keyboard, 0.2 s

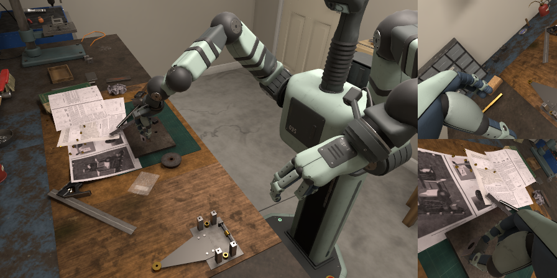R -208 552 756, 3 99 -13, -70 11 70, 10, tips 13 23 104, 13 54 105, 6 37 55, -8 34 50. L 141 342 323, -18 97 17, 92 10 37, 61, tips 13 -2 106, 20 -73 105, 5 -77 105, -9 -33 55. Base. Camera 1544, 0 60 80, 100 0 0

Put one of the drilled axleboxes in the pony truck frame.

R> d25 r24 s23 k12 q3 l3 x10 middle 0 0 -1 ring 0 0 -1 L> a20 f9 w26 i8 e4 j9 x9 thumb 0 -2 0 middle 0 4 0
